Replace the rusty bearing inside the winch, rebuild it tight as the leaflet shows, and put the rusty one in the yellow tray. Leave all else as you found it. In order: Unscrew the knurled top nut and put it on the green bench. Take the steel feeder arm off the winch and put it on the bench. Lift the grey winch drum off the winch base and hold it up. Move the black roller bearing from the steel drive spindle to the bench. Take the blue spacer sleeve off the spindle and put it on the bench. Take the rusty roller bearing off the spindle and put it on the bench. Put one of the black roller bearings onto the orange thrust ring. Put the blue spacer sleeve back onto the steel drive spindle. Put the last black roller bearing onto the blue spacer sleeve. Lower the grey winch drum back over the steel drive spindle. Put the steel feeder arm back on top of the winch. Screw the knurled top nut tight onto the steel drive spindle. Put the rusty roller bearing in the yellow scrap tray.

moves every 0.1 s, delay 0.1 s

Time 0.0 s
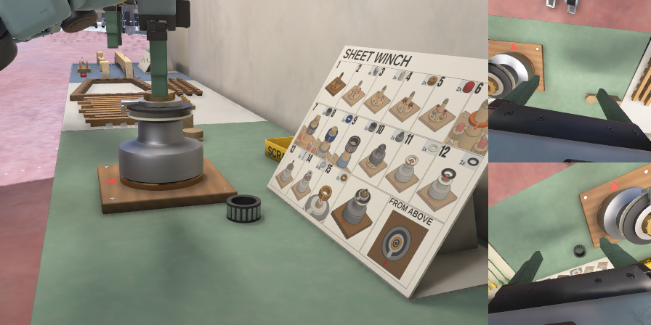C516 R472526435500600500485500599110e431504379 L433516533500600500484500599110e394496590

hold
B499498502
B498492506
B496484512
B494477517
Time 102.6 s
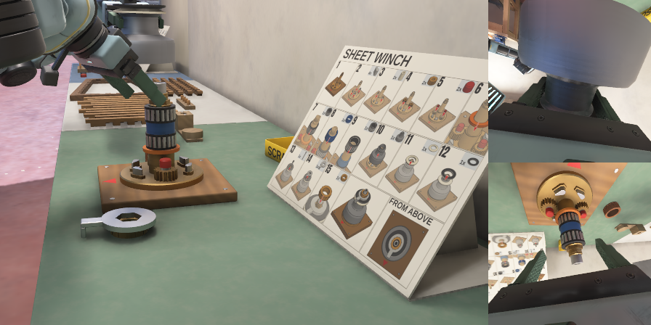C516 R460534471551573545435499576095e441500371 L446504543546521414588500548081e354530586

R503510451492509514500 L515497447e520501491
R505513452491509515500 L515497447e523499489
R504514454491508515500 L515496448e525499487
R503517458492508514500 L515496449e527497485
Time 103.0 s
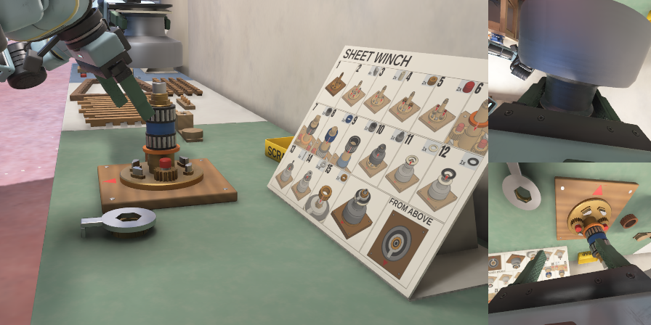C516 R460538448538588528447496584095e436501355 L454504517546521414588500547081e366531580

R503521463492509514500 L515497448e528496483
R501525470492509514500 L515496448e528495481
R500530476492509514500 L515496449e528493480
R499535483492509514500 L513503453
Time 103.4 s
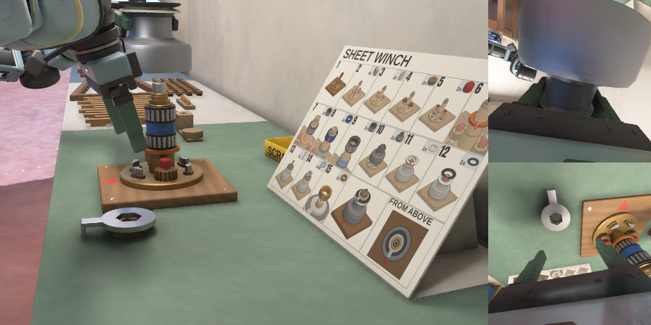C516 R461548433520597514459495591095e435504351 L461504494546521414588500547081e378529572

R497538490492508513500 L512514459
R497533495493507511500e506508511 L509526472
R498524498495505508500e505506510 L504535487
R498513500497503504500 L500539498
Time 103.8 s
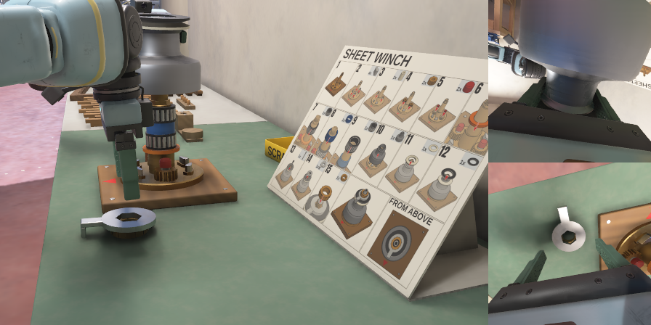C516 R461563429502600502471499596095e437509355 L466513478546521414588500547081e383535566

R498505500 L499538501
L499532501
L499526500e493514499
L499522500e494511499
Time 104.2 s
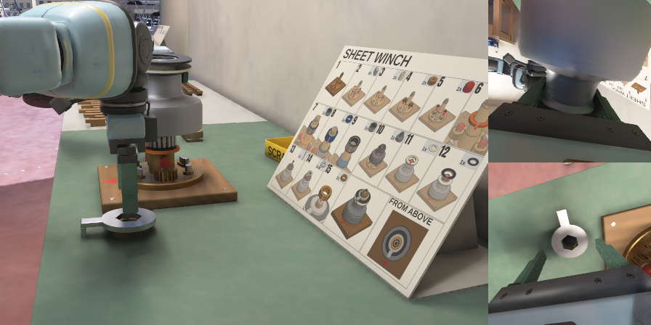C516 R460566429500600500472500596095e438510356 L466530478546521414588500547081e379544565

L499523500e494513498
L498526500e495515497
L499525500
L499523500
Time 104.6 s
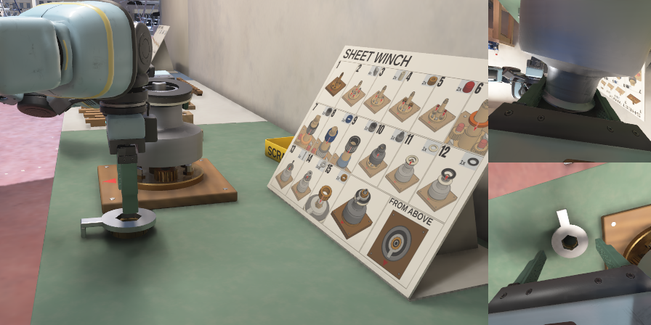C516 R460566429500600500472500596095e438510356 L466542478546521414588500547081e377550564

L499515500
L499511500
L499514499
L499515499
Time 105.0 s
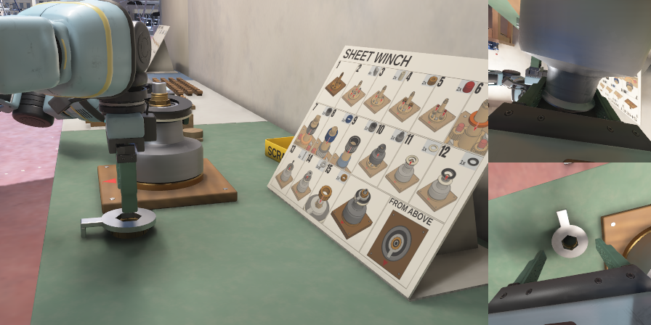C516 R460565429500600500472500596095e438509356 L466546479547518413588499547081e375553563

hold
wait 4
R502500501
hold
hold
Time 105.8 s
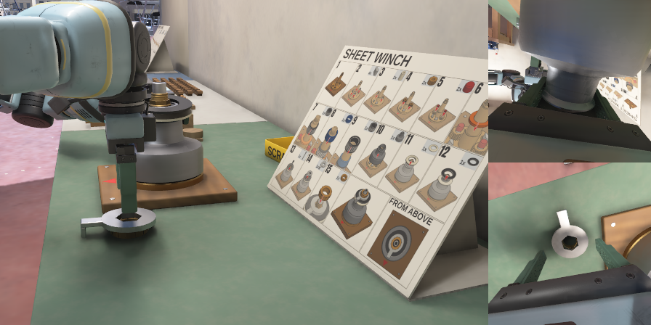C516 R460566429500600500472500596095e438510356 L466546479547518414588499548081e375554563

hold
L501499500500500500500
hold
hold
hold
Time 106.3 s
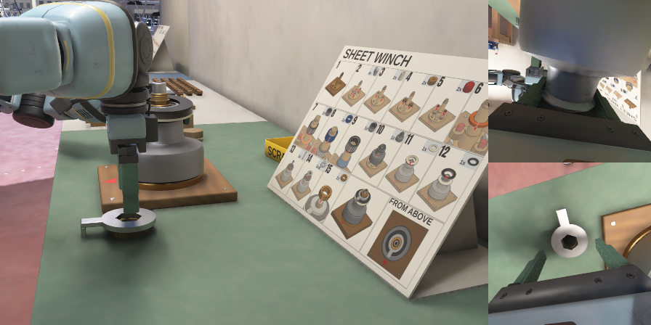C516 R461566429500600500472500596095e438510356 L466546479547518414588499548081e375554563

hold
L499498500
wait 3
R500505500 L500498500500500500524
R500510500500500501500 L500500500
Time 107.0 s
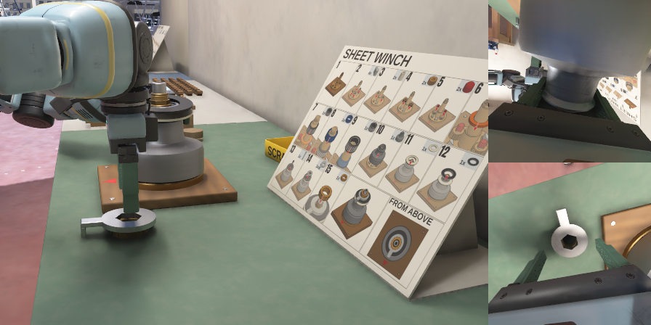C516 R461566429500600500472500596095e438510356 L466546479547518414588499548081e375554563

R501515501
R501518501499499501500
R500516500
R500511500
